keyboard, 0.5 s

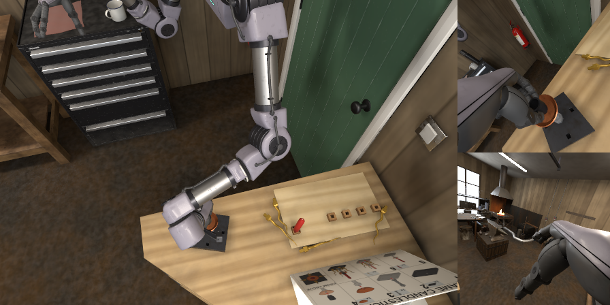R -519 562 777, 1 83 -56, -70 -40 -60, 96, tips 15 -12 123, 26 105 124, 5 106 125, -16 106 122, -40 102 103. L -87 937 315, 0 100 0, -15 0 -99, 26, tips 16 -25 125, 22 -67 125, 5 -66 125, -12 -43 56, -28 -40 51. Base. Camera 1100, -1 85 52, 100 1 0

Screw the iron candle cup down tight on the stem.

L> f1 s1 q54 z11 thumb -1 5 0 index 1 -7 0 middle 0 -5 0 ring 0 3 8 little 0 1 6
